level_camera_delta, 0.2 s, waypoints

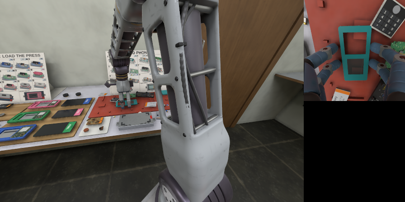R -156 345 497, -2 100 -1, -25 0 97, 59, tips 19 -38 146, 18 37 147, -18 37 146, -18 -37 146. Base. Head -41 34. Camera 368, 0 56 83, 100 0 0

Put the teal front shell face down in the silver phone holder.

R502497501499499506502t500499500i500501500m500501500r500499500 B500500499
